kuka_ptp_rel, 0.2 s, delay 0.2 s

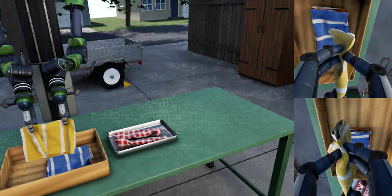R joints -17 13 86 -17 -51 -158, 642 -81 237, 20 0 -98, -98 -1 -20, 0, tips 0 -8 142, 12 8 144, -12 8 145. L joints -22 15 84 -22 -52 -152, 642 47 238, 20 0 -98, 98 1 20, 0, tips 0 6 142, 12 -7 145, -12 -8 145. Torso joints 838. Base. Camera 1540 80 673, -86 33 -39, 37 93 -5

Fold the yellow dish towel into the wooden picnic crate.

R: PTP_REL {A1 -0.02, A2 0.38, A3 -5.53, A4 -7.07, A5 8.90, A6 6.85}
L: PTP_REL {A1 0.14, A2 0.35, A3 -5.38, A4 -8.42, A5 8.56, A6 8.48}
